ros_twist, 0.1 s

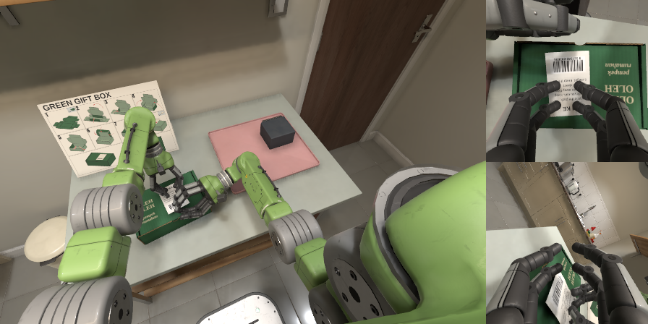R 449 33 135, -19 97 -15, 43 23 87, 15, tips 18 -16 147, 18 16 147, -18 16 147, -18 -15 146. L 557 49 98, -39 -4 -92, -10 99 0, 20, tips 19 18 147, 18 -18 146, -18 -17 147, -18 17 147. Base. Head -23 53. Camera 98 -30 771, 56 -24 -80, -39 -92 0

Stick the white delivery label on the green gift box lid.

right_twist: {linear: {x: 0.022, y: -0.022, z: -0.006}, angular: {x: -0.11, y: -0.15, z: 0.04}}
right_gripper: {position: 0.015}
right_thumb: {thumb_x: 0.000, thumb_y: 0.000, thumb_z: 0.000}
right_index: {index_x: 0.000, index_y: 0.000, index_z: 0.000}
right_middle: {middle_x: 0.000, middle_y: 0.000, middle_z: 0.000}
right_ring: {ring_x: 0.000, ring_y: 0.000, ring_z: 0.000}
left_twist: {linear: {x: 0.003, y: 0.002, z: 0.019}, angular: {x: -0.01, y: -0.05, z: 0.00}}
left_gripper: {position: 0.020}
left_thumb: {thumb_x: 0.000, thumb_y: 0.000, thumb_z: 0.000}
left_index: {index_x: 0.000, index_y: 0.000, index_z: 0.000}
left_middle: {middle_x: 0.000, middle_y: 0.000, middle_z: 0.000}
left_ring: {ring_x: 0.000, ring_y: 0.000, ring_z: 0.000}
cmd_vel: {linear: {x: 0.000, y: 0.000}, angular: {z: 0.00}}
head: {pan: 0.00, tilt: 0.00}
